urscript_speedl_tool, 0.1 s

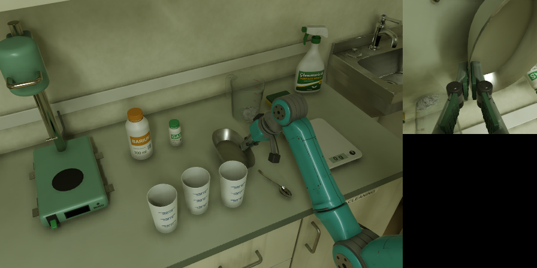R 119 757 832, -41 85 34, -89 -29 -35, 2. Camera 1661, -2 65 76, 100 3 0

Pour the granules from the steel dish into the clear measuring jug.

speedl(in_tool([0.048, -0.024, 0.055, -0.10, -0.01, -0.08]), a=5)
rq_move(255)
